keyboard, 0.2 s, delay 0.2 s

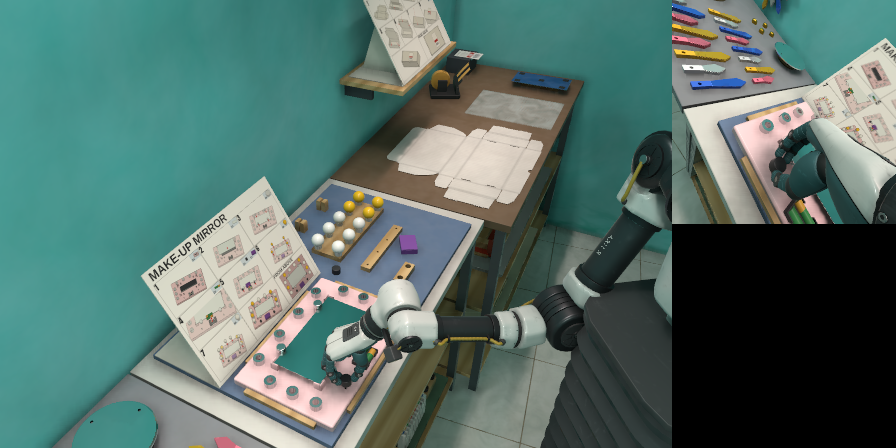R -9 953 747, 0 100 0, -100 0 0, 17, tips 15 30 124, 23 62 125, 6 61 126, -10 43 56, -22 41 51. Base. Camera 1024, -2 60 80, 100 3 0

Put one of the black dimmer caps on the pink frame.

> a1 f3 x15
